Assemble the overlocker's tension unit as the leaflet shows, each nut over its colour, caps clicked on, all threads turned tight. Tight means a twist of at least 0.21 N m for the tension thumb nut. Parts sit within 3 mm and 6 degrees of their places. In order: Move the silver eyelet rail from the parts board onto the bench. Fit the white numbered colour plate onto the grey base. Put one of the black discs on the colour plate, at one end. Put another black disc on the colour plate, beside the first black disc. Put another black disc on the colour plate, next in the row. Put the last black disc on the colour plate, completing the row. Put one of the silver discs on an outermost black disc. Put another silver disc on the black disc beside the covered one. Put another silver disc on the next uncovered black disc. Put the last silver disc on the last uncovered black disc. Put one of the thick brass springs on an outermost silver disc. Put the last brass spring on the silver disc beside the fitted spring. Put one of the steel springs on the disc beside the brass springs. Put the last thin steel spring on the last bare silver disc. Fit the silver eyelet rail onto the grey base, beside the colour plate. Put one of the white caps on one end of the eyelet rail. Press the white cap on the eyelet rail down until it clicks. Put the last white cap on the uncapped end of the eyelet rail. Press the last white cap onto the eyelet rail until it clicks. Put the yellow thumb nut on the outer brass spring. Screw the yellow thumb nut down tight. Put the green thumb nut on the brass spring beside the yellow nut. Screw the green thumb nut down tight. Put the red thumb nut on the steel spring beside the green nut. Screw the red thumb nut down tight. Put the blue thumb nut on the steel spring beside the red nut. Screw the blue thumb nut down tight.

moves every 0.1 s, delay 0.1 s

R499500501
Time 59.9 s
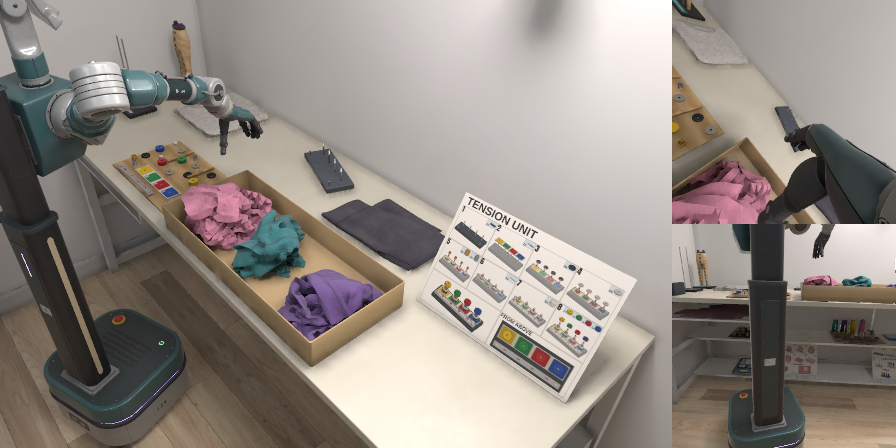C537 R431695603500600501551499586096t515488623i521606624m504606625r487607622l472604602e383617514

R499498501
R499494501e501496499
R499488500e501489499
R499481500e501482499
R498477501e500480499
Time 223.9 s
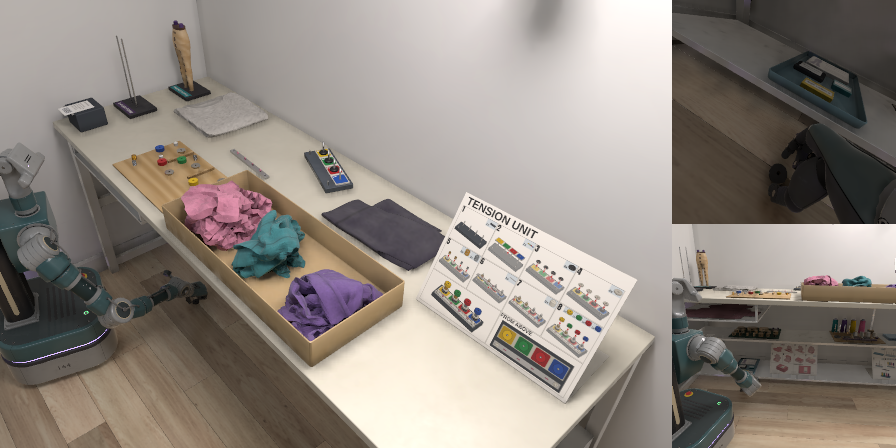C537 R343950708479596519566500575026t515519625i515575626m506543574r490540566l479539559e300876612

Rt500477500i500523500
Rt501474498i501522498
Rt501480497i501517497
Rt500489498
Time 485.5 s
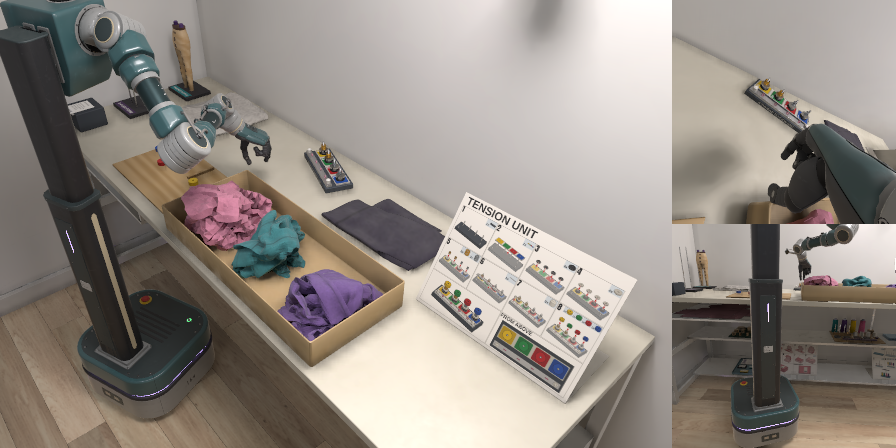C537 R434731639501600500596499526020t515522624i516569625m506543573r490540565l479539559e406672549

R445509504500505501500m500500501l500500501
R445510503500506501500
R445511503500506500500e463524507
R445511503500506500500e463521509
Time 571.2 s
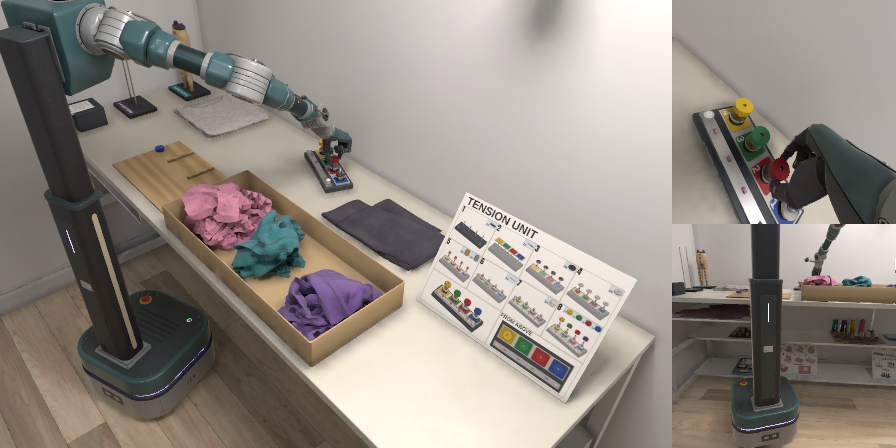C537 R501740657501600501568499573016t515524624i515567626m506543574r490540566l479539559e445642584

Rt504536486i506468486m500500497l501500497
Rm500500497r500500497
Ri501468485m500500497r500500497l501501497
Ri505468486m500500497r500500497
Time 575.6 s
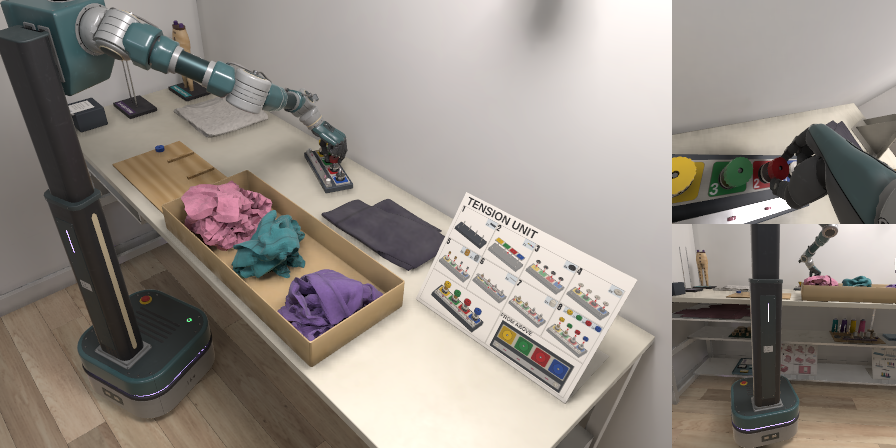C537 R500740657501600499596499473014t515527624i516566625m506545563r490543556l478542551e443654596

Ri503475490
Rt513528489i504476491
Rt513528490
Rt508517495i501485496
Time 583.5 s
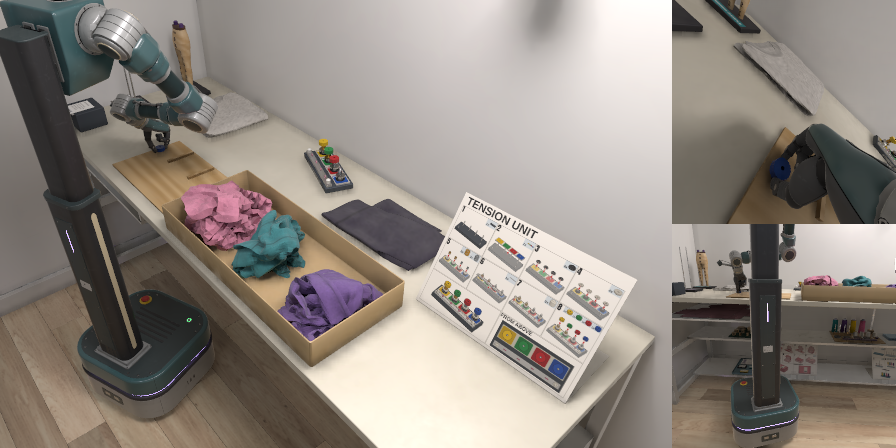C537 R343752698500600501569500573014t515527624i515568625m507544566r490540558l479540553e397690638

R500491499
R503481499i503483495m500501498r499501499l500501499e509494504
R512472496e518490502
R523470492e528487495
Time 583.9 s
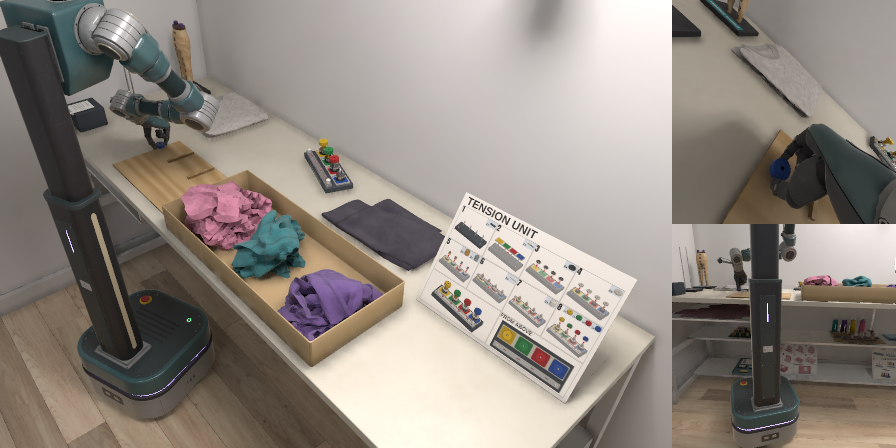C537 R345745697500600500568500573014t515527624i515568625m507544563r490541557l478541551e401688639

R537474487m500501500r500501499e537485484
R547481483e543482476
R552487481e546479470
R553490481e544476467
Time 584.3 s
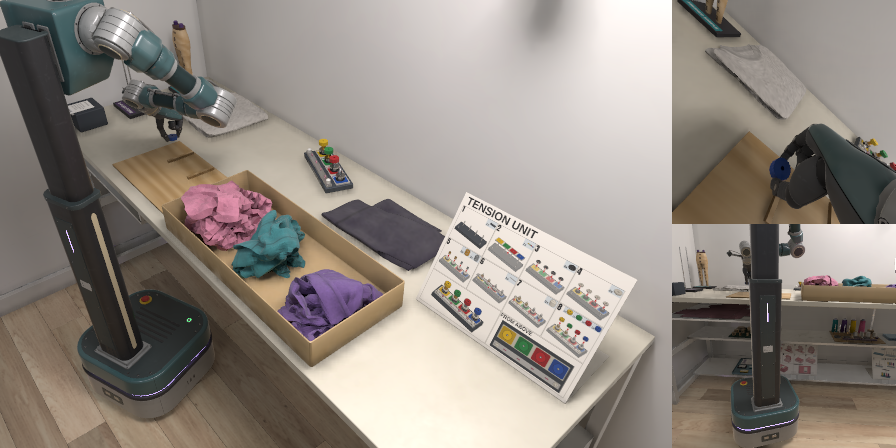C537 R363737691500600500569500573015t515527624i515568625m507545563r490542556l478541551e418681630

R553491482e541473465
R552490482e538471462
R552490482e535468460
R553490481e532465459
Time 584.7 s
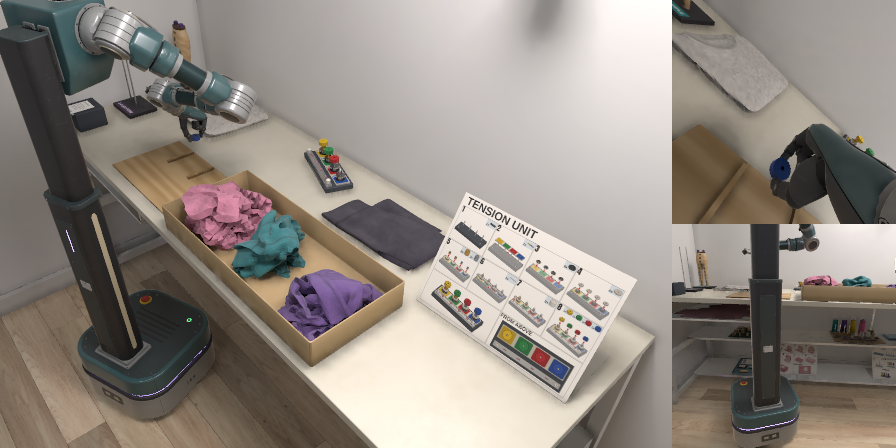C537 R385733683500600500569500573015t515527624i515568625m507545563r490542556l478541551e433670615

R553491481e528463458
R553492481e523463457
R553494481e517463458
R553497481e513464459
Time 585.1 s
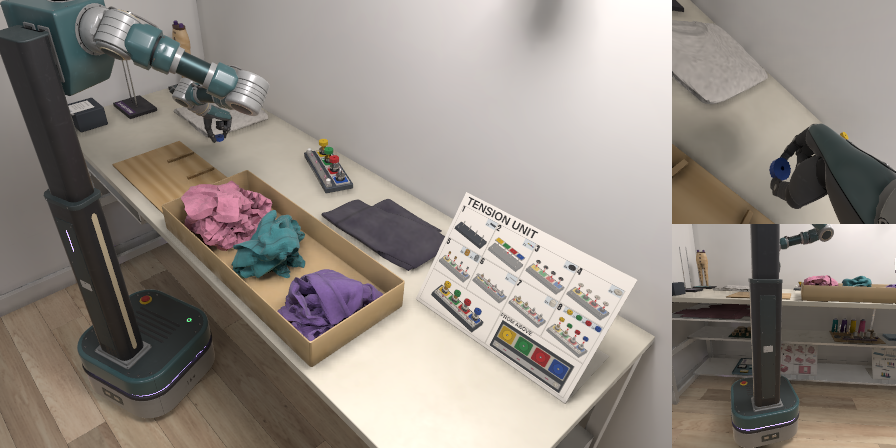C537 R408730676500600500568500573015t515527624i515568625m507545563r490542556l478541551e443655598

R554498482
R554499482
R553499481
R553499480
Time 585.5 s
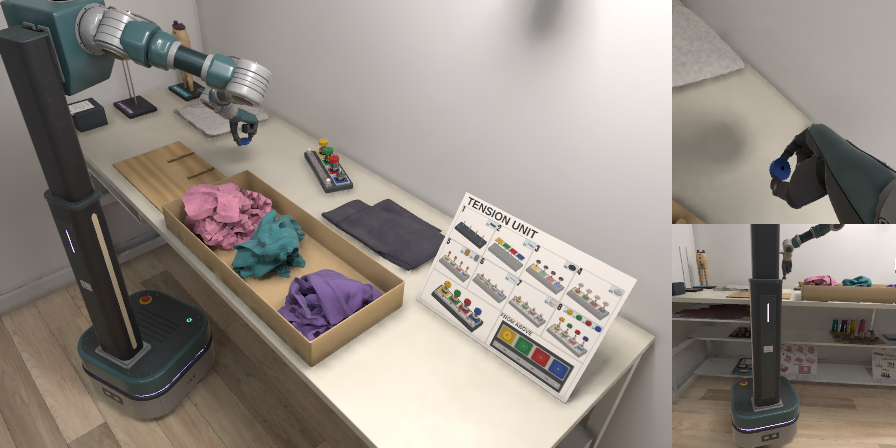C537 R430730668500600500568500573015t515527624i515568625m507545563r490542556l478541551e445642584

R554499481
R554499481
R554499481
R553499481
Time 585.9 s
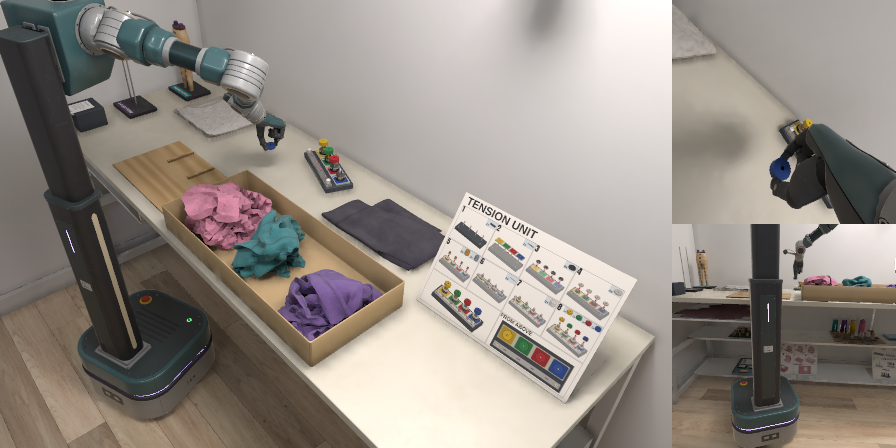C537 R453730660500600500568500573015t515527624i515568625m507545563r490542556l478541551e445633574

R554499481
R553499481
R554499481
R553499482
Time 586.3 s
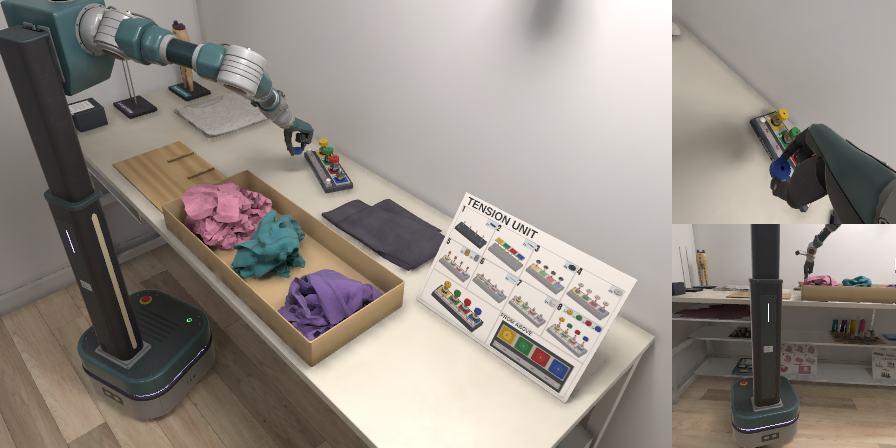C537 R475730653500600500568500573015t515527624i515568625m507545563r490542556l478541551e444630571

R553500481500500500500
R551500481e505500511
R546502483e504502512
R539503487
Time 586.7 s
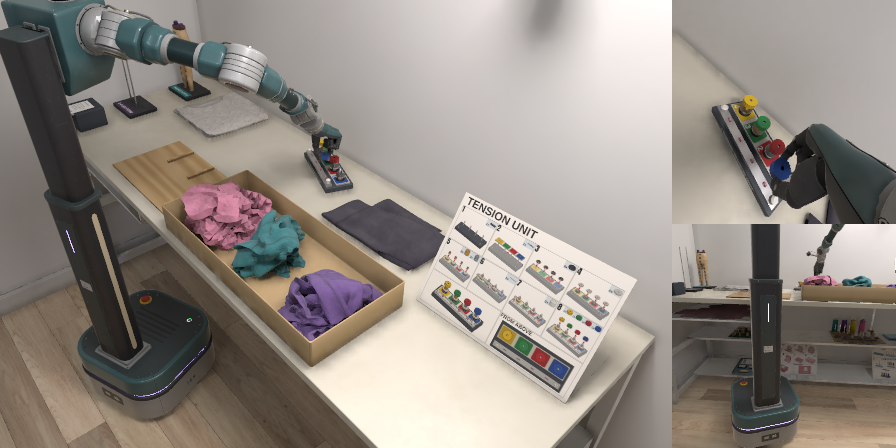C537 R497730646499600500568500573015t515527624i515568625m507545563r490542556l478541551e445630574

R525508490
R513508495
R503506498500500499500
hold
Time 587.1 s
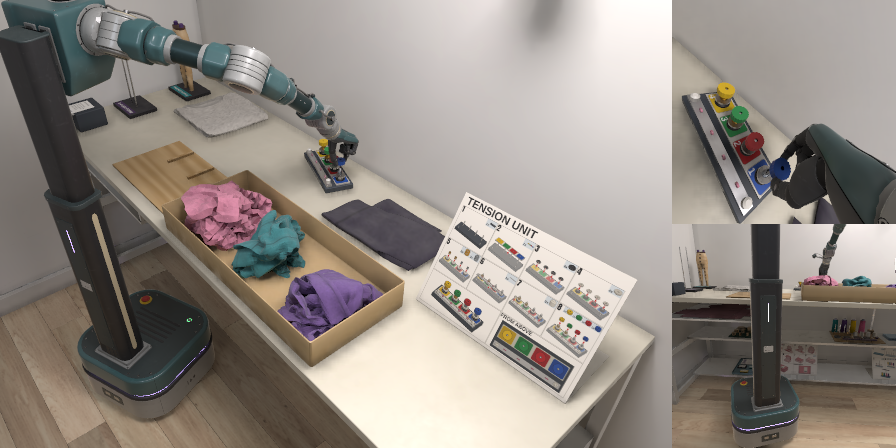C537 R506734643500600500568500573015t515527624i515568625m507545563r490542556l478541551e446633578

hold
R496499500
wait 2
R496499500
R494499500
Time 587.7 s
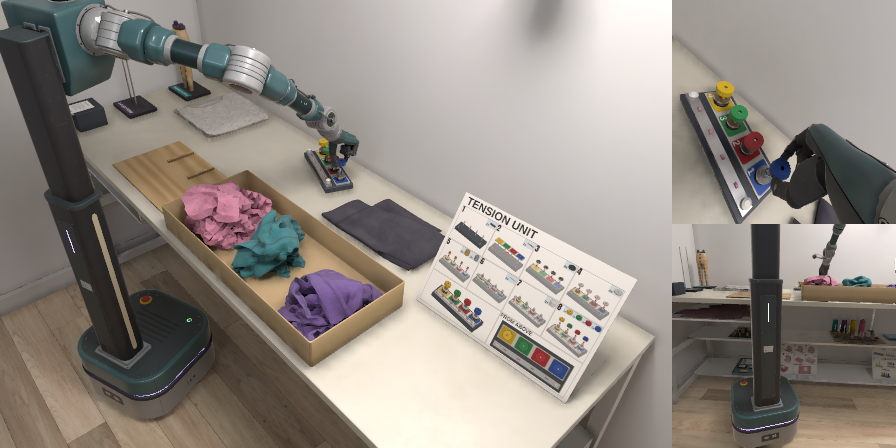C537 R506734643500600500568500573015t515527624i515568625m507545563r490542556l478541551e446633578

R493498500
hold
hold
hold
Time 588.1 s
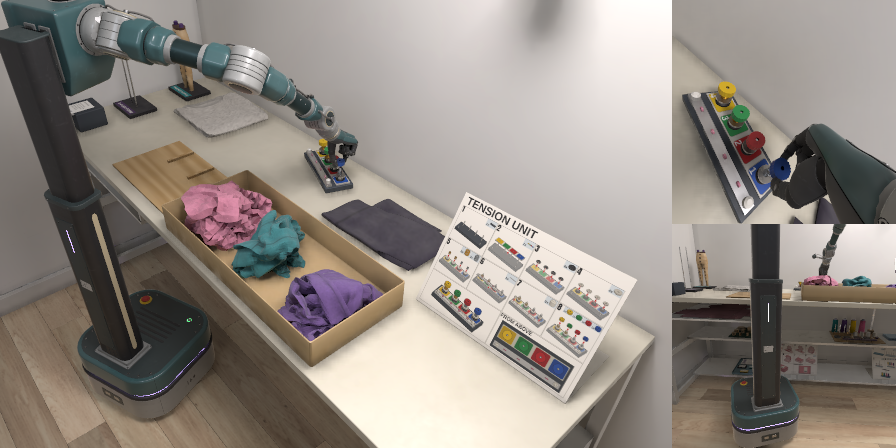C537 R505734643500600500568500573015t515527624i515568625m507545563r490542556l478541551e446632577

R497499501
Re498506498
hold
Re496509494
R497498501
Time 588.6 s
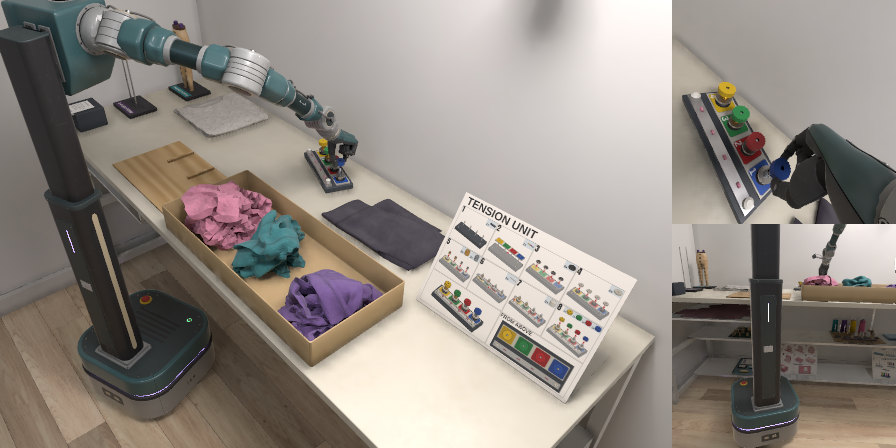C537 R505734643500600500568500573015t515527624i515568625m507545563r490542556l478541551e445634576

Re497511496
Re496511495
hold
Re496511496
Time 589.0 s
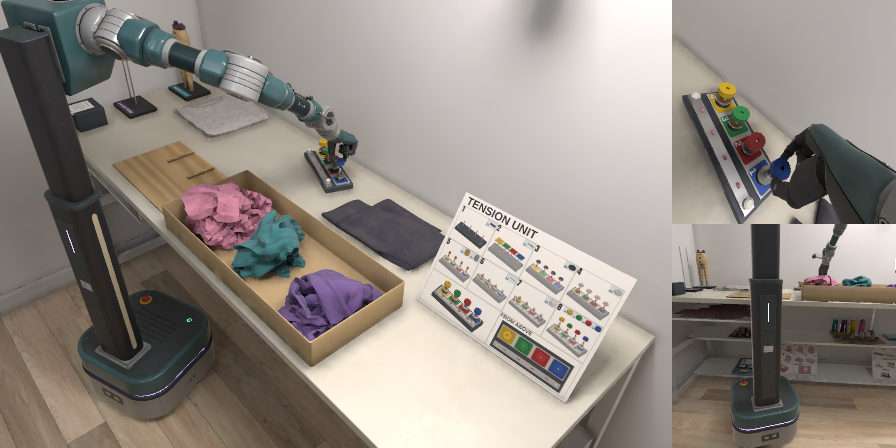C537 R504734643500600500569500573015t515527624i515568625m507545563r490542556l478541551e444637574

Re495512495
Re495514496
R497498501e495512496
Re494515496
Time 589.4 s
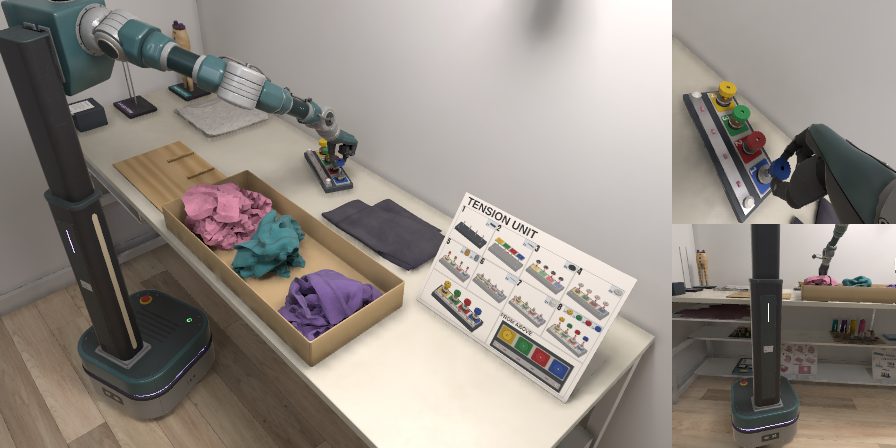C537 R504734643500600500569500573015t515527624i515568625m507545563r490542556l478541551e442642572

R498499501e493517496
Re492518497
Re492519497
Re490521497
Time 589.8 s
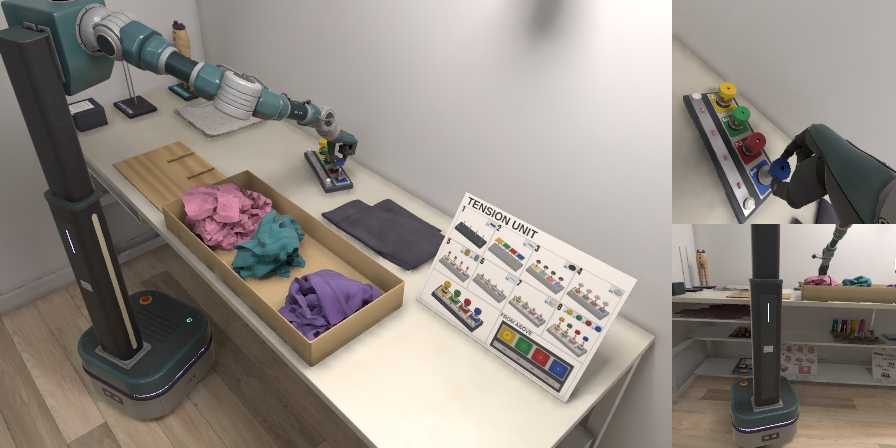C537 R504734643500600500569500573015t515527624i515568625m507545563r490542556l478541551e439648570

R497499500500499500500e489524498
R498498500e487525499
Re487527501
Re486528503
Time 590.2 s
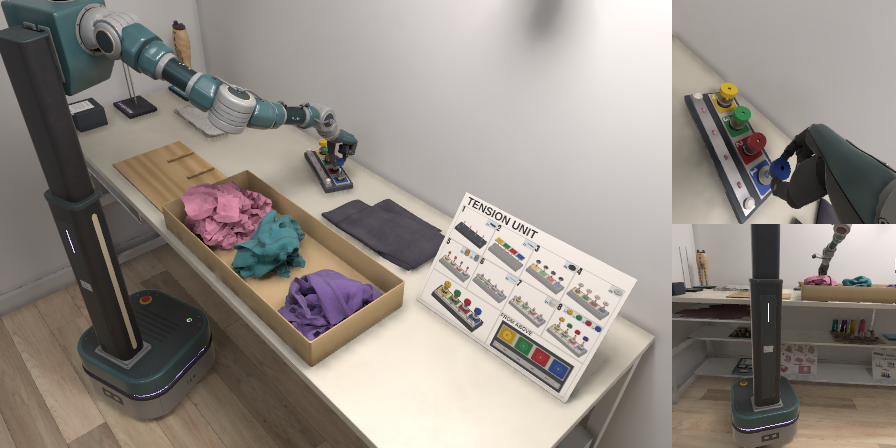C537 R504734643500600500568500573015t515527624i515568625m507545563r490542556l478541551e434657569

Re487525505
hold
hold
hold
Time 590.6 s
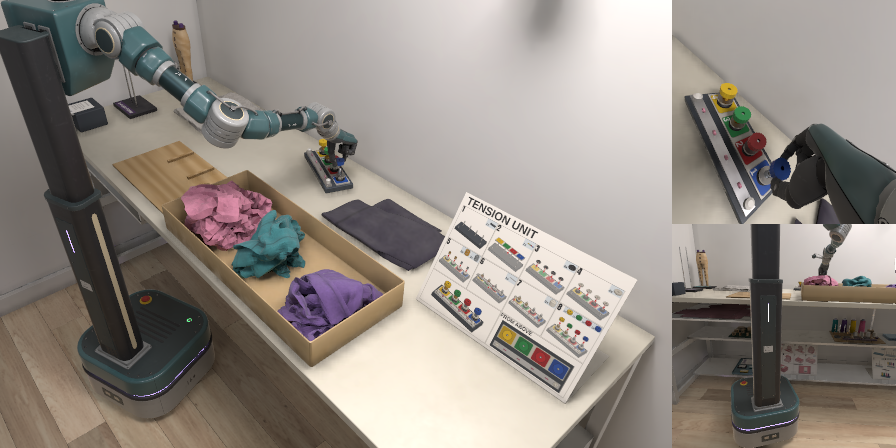C537 R504734643500600500568500573015t515527624i515568625m507545563r490542556l478541551e431663570

hold
R499500499
R499502499
R499503500
R499503500
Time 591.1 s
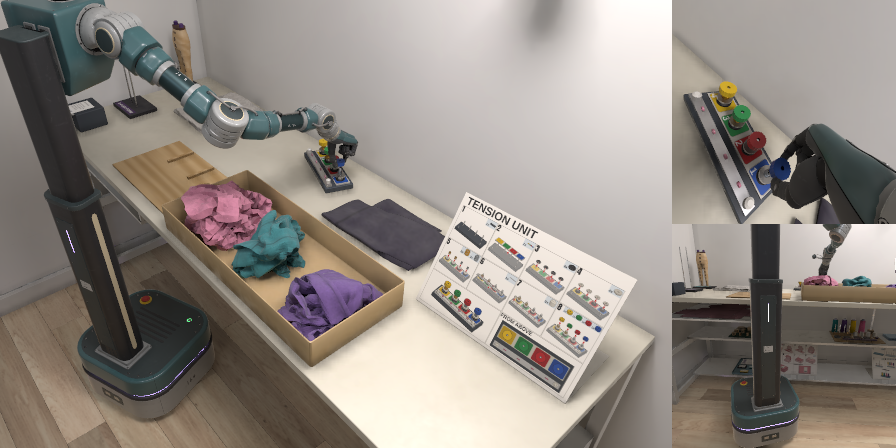C537 R505735643500600500568500573015t515527624i515568625m507545563r490542556l478541551e430664570

R499502500
R499502499
R498503499
R498504499
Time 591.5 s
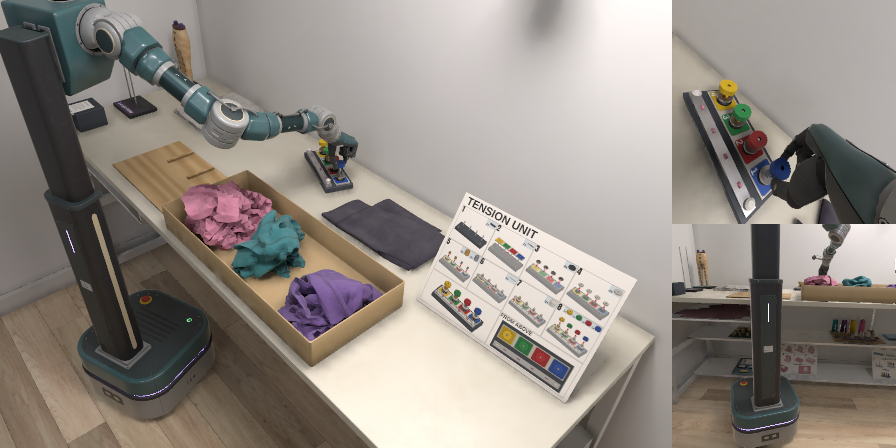C537 R505736643500600500568500573015t515527624i515568625m507545563r490542556l478541551e430665571

R498504500
R498504500
R498504500
R498504500
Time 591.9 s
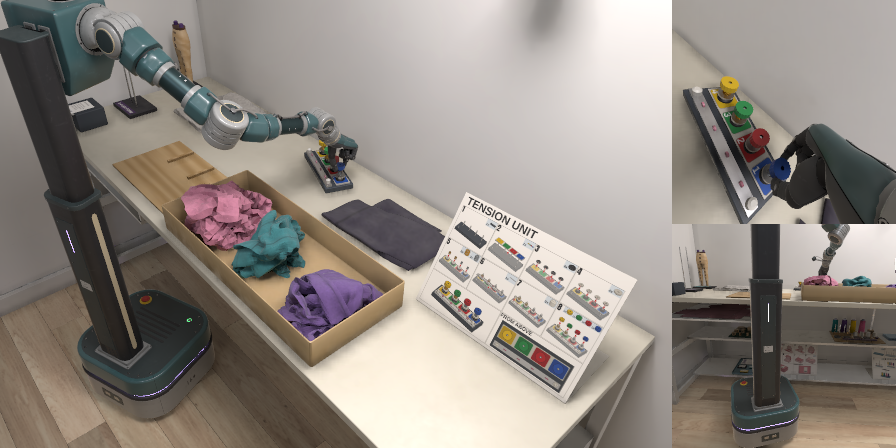C537 R505739643500600500568500573015t515527624i515568625m507545563r490542556l478541551e430666572

R498502500
hold
hold
R499499500
hold
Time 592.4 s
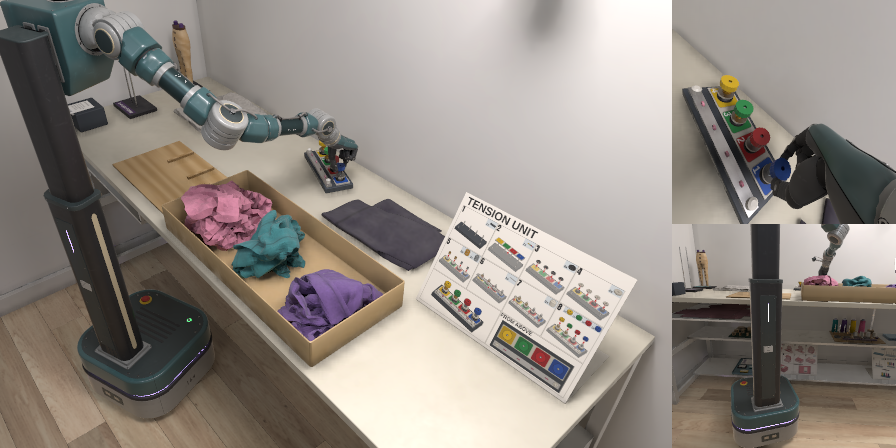C537 R505739643500600500568500573015t515527624i515567625m507545563r490542556l478541551e430666572

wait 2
R498500500t501511497i501489497
R498501500t500503500i500497500
Rt500499500i500501500
Rt500499500i500502500
Rt500499500i500502500
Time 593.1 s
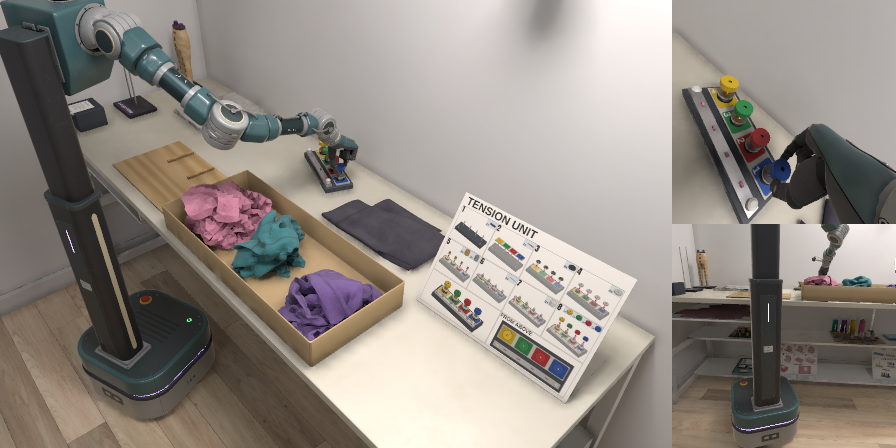C537 R505739643500600500568500573018t514524624i515569625m507545563r490542556l478541551e430666572

R498501500t500498500i500502500
hold
Ri501500500
R498498499t500499500i500501500m500499504r500499502l500499502
Rt501499500m500499506r500498506l500498505
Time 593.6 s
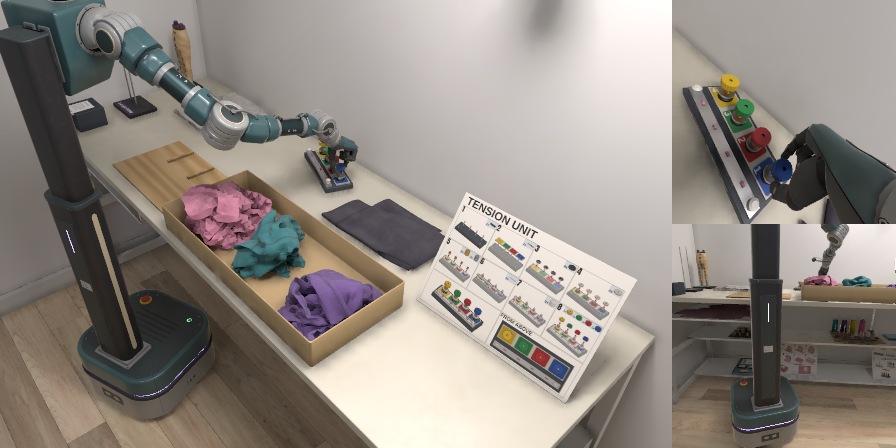C537 R505740643500600500568500573021t514523624i515570625m507545563r490542556l478541551e430666572

R496498501m500500506l500499504
R490498507i500501500m500500506
R483497510t500501500m500499506r500500505l501499505
R480498503t501507499i501494499m500499504r500500503l501499504
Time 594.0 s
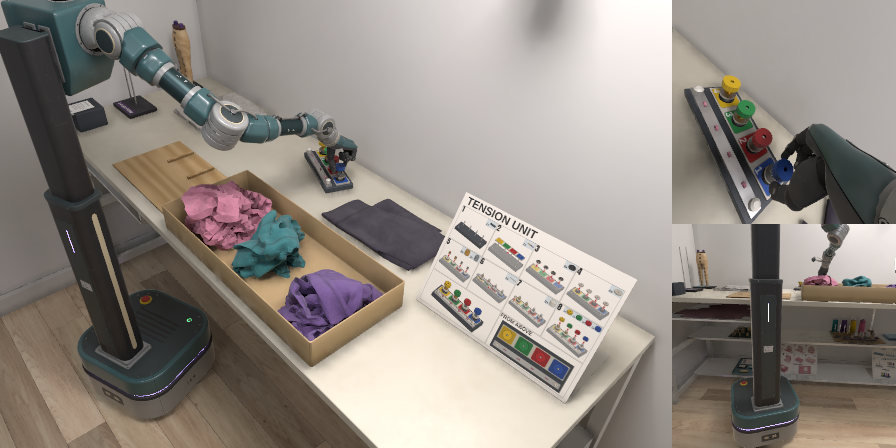C537 R503739645500600500568500573021t515522624i515572625m507544571r490540562l478540556e429667571

R485498492t500502500i500498500r500500503
R500499486t500508499i500493499
R514499485t499498501i499503501
R520499481i499501500
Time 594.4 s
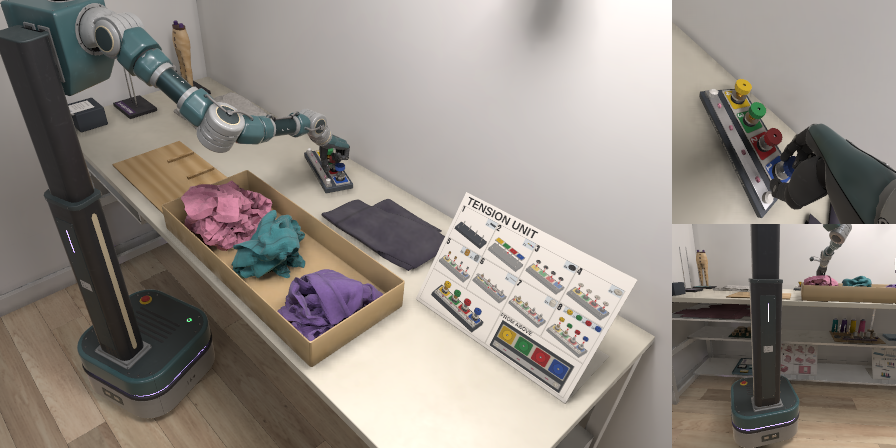C537 R499739643500600501568500574014t515528624i516568625m507543574r490540566l479539559e429665569

R523499479
R524501495t500498500i498493499
R519500515i499491500
R501498524i500497500
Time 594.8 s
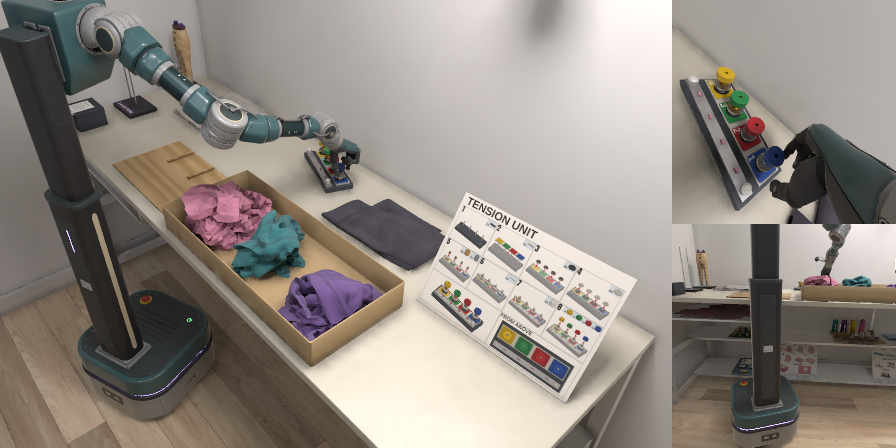C537 R509739639499600500568500573018t515524625i515571625m507544574r490540566l479539559e431666575

R484498521i500499500
R478498519i501501500
R477498517t509505500
R475499501t510509499
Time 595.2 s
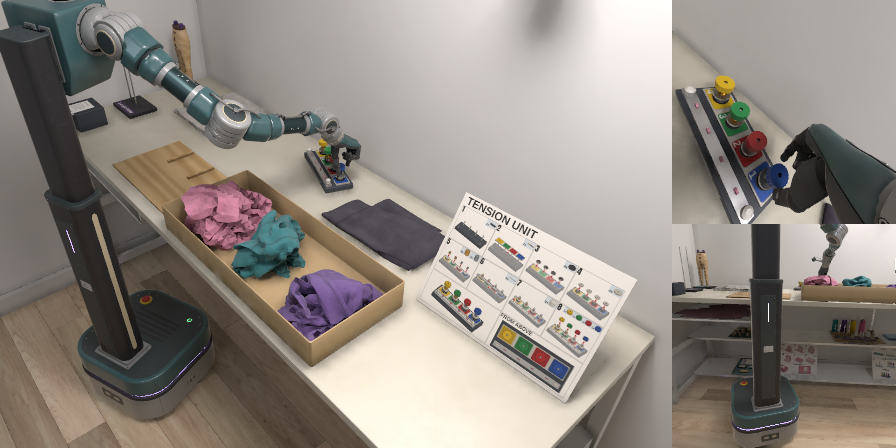C537 R505739647500600500568500573026t509516625i515569625m507544574r490540566l479539559e430667575

R478500483t506509499
R495500476t500502500
R512498480t498499501
R518499481
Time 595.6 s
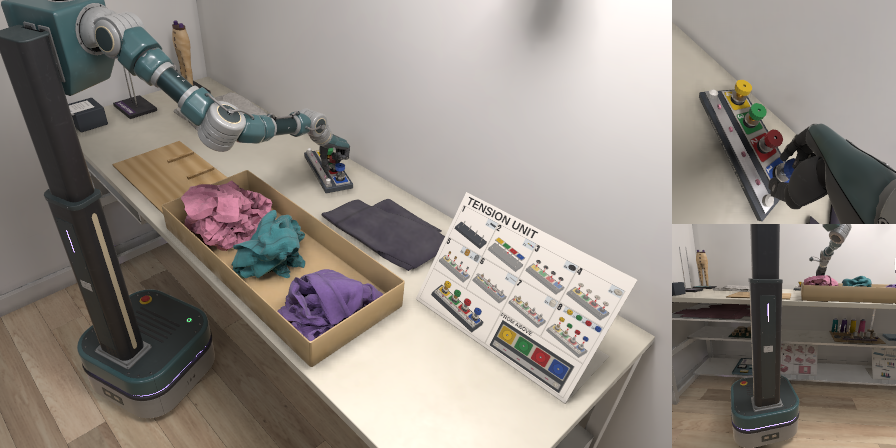C537 R499739643500600501568500574017t517526624i517571626m507544574r490540566l479539559e429665569

R521500481t499499500i499496499
R523500496i499490499
R518499516i499490499
R501498524i499498500
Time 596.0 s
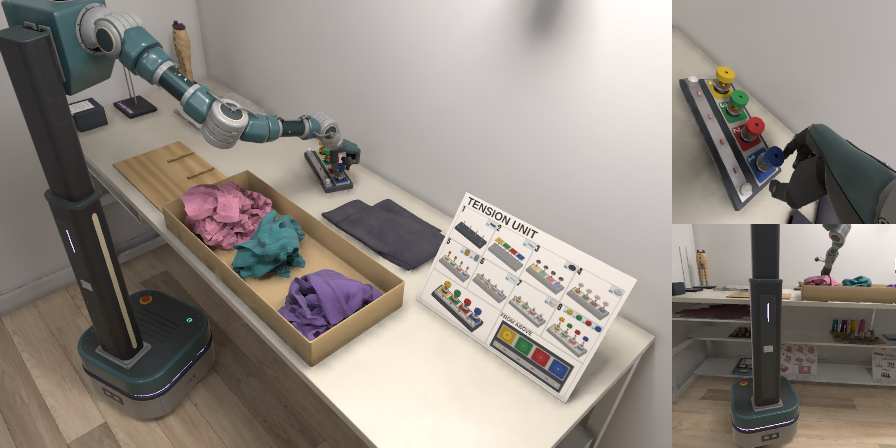C537 R509739639500600500568500573018t515524625i516570626m507544574r490540566l479539559e431666575

R484499521i500501500
R478498519i500502500
R477498517t509504500
R475499501t510509500
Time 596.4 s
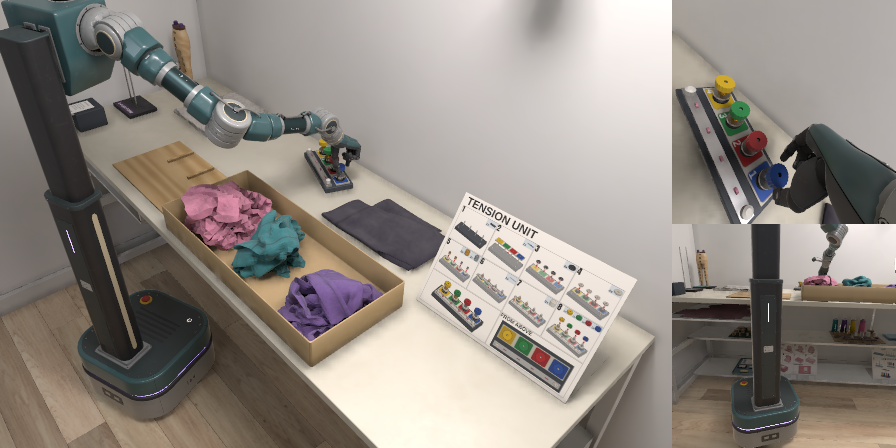C537 R505739647500600500568500573026t510516625i515569625m507544574r490540566l479539559e431667575

R478500483t506508499e495488473
R495499476t500502500
R511499480t498499500
R518499481
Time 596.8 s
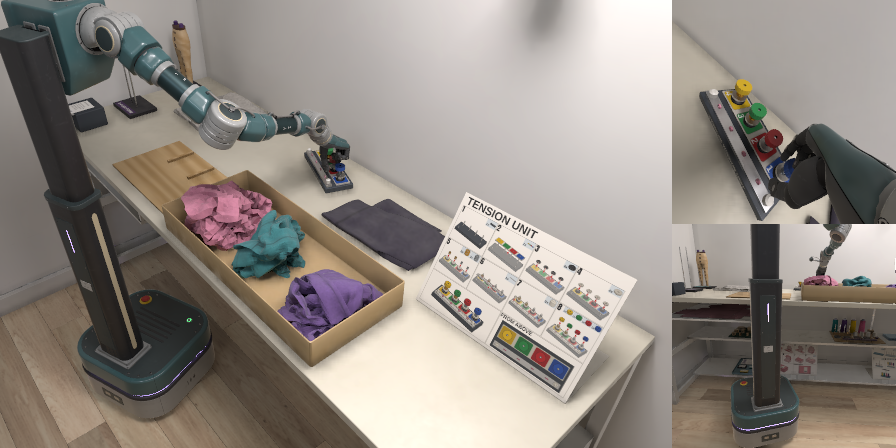C537 R499739643500600501568500574018t517525624i516571626m507544574r490540566l479539559e430663568

R521500481
R523500496i499490499
R519499516i500490499
R501498524i500498500
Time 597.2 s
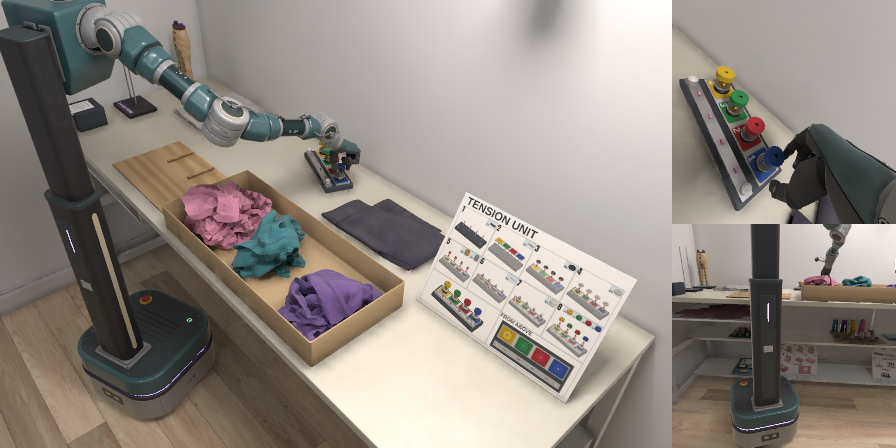C537 R509739639500600500568500573018t515524624i515570626m507544574r490540566l479539559e432665574

R484499521i500501500
R477499519
R477499517t508505500
R475499501t510509500
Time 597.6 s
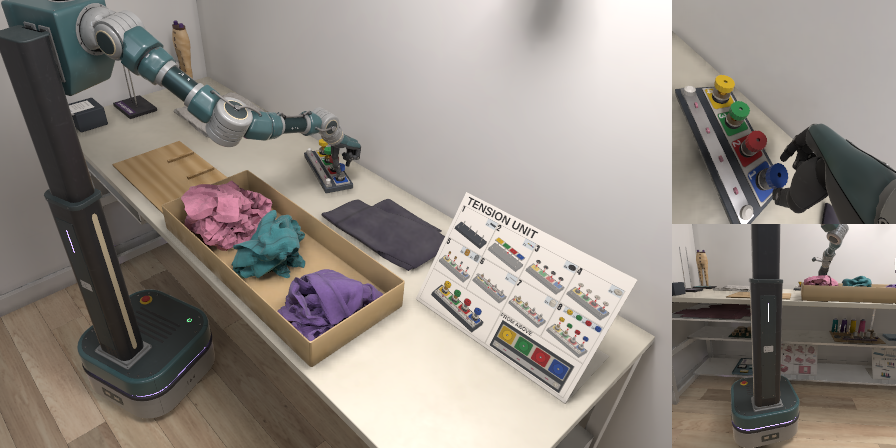C537 R505739646500600500568500573026t510516625i515569625m507544574r490540566l479539559e431666575

R478500483t506509499
R494499476t501502500
R511498480t498499500
R518499480
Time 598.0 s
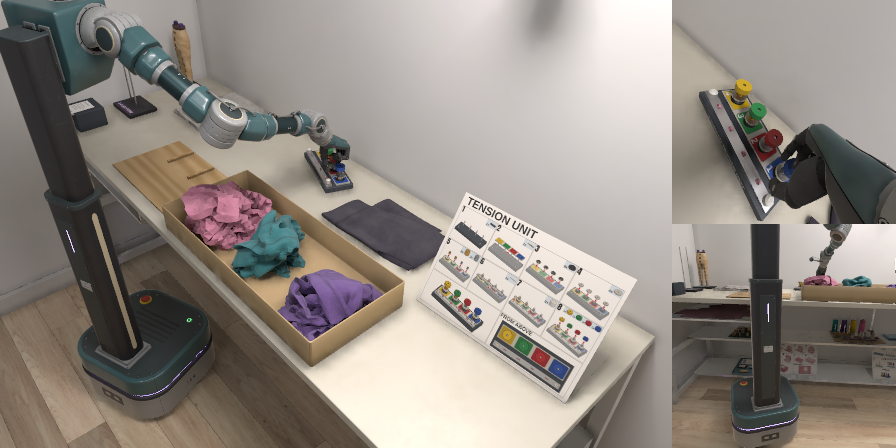C537 R499739643500600501568500574017t517525624i516571626m507544574r490540566l479539559e430663568

R521500481
R523500497i499490499
R519499516i500490499
R502498524i500497500
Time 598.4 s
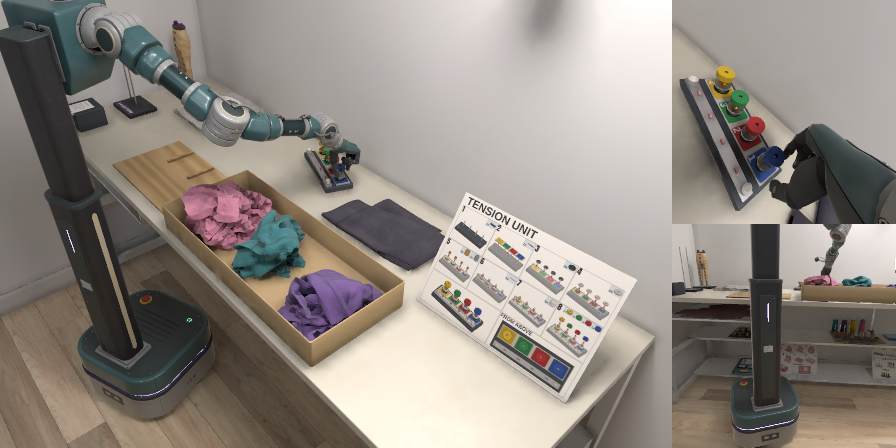C537 R509739639500600500568500573018t515524624i515570626m507544574r490540566l479539559e432664574

R484499520i500501500
R477499519
R476499517t508504500
R474499501t510509500
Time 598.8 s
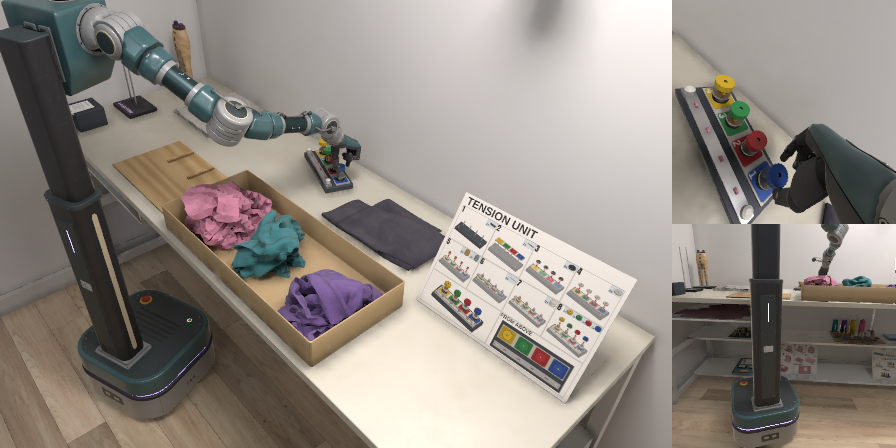C537 R505739646500600500568500573026t509516625i515569625m507544574r490540566l479539559e431665574

R478500483t506508499e496487473
R495499476t501502500
R512498480t498499500
R518499481
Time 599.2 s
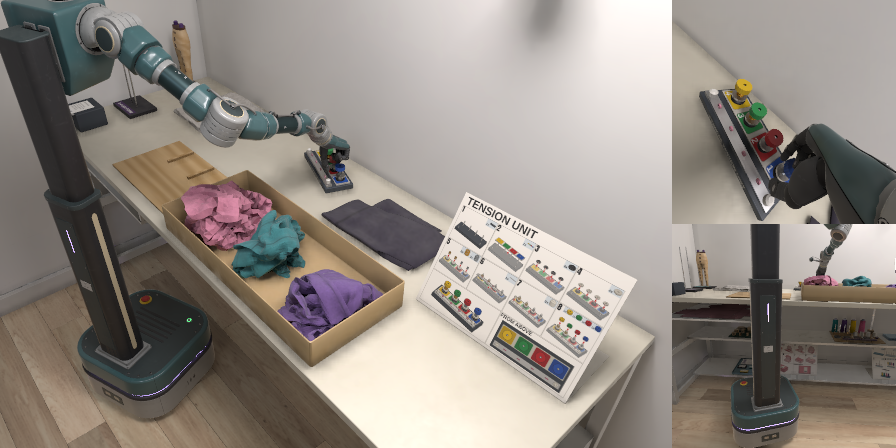C537 R499739643500600501568500574018t517525624i516571626m507544574r490540566l479539559e431661568

R521500481
R523500496i498490499
R518499516i500491499
R501498524i500498499
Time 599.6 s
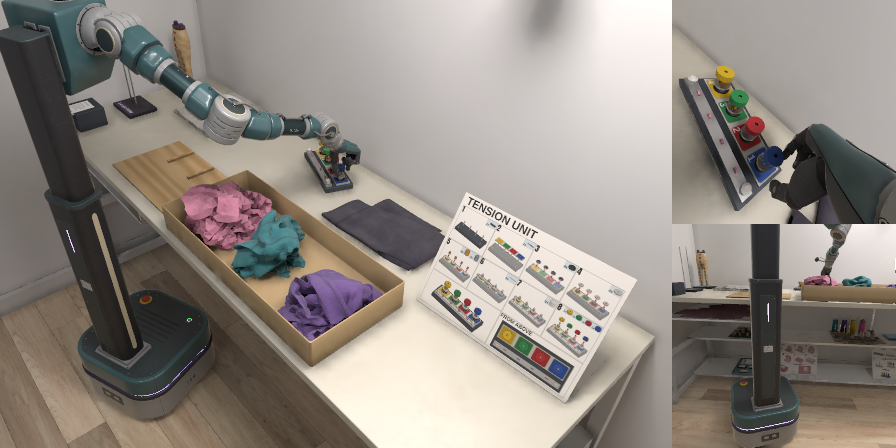C537 R509740639500600500568500573018t515524624i515570626m507544574r490540566l479539559e433663574

R484499521i500501500
R478498519
R477499517t508505500
R474499501t510509500
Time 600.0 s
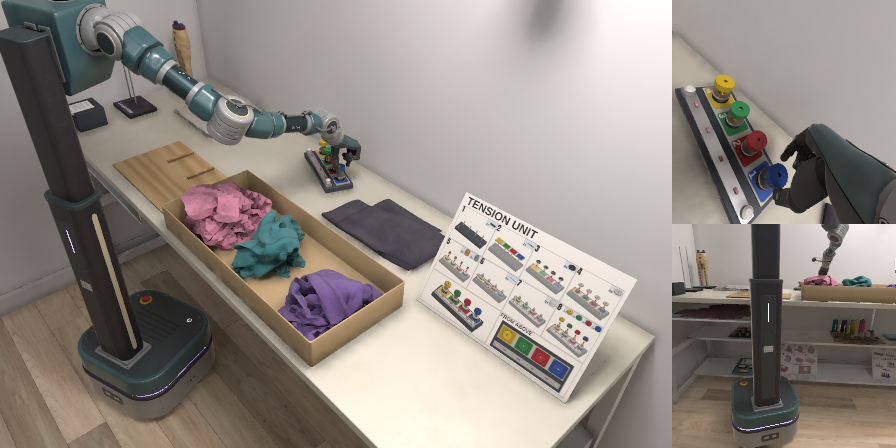C537 R505739646500600500568501573026t509516625i515570625m507544574r490540566l479539559e432664574

R478500483t506509499
R494499477t501502500
R511498480t498499500
R519499480
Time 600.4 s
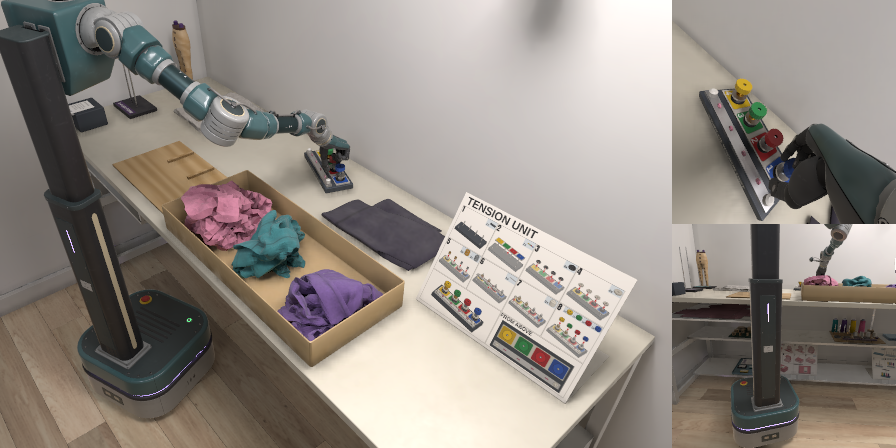C537 R499739643500600501568500574017t517525624i516571626m507544574r490540566l479539559e431661568

R522499480
R523500496i499490499
R518499516i500491499
R501498525i500498499
